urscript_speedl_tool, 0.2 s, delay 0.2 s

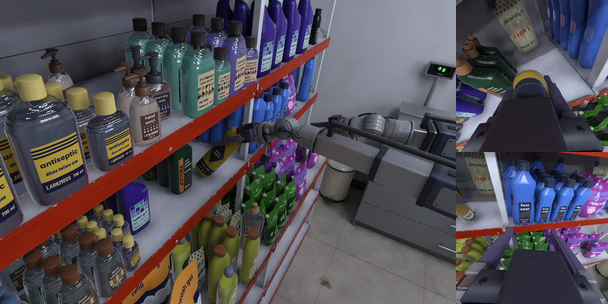R 326 530 1009, -64 42 64, 70 0 71, 80. L 24 551 918, -74 51 44, 64 33 70, 51. Camera 701, 3 54 84, 100 -6 0

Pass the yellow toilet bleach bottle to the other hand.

speedl(in_tool([0.000, 0.001, 0.000, 0.00, 0.00, 0.00]), a=5) # right
rq_move(0) # right
speedl(in_tool([0.005, 0.023, -0.013, -0.19, 0.13, 0.63]), a=5) # left
rq_move(123) # left
